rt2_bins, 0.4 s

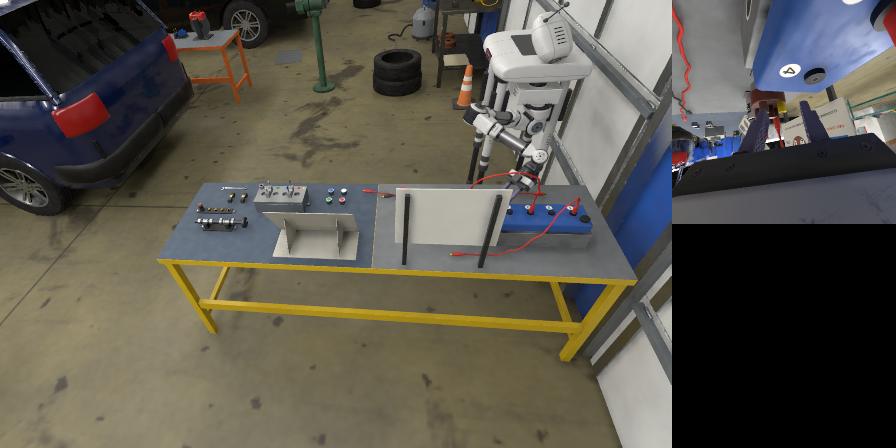R 697 -190 195, 43 -59 -68, 82 58 2, 43. Base. Camera 2075 -694 1356, -70 -16 -69, -13 99 -10

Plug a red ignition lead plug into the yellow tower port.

0 169 83 121 144 126 121 154 128 128 128
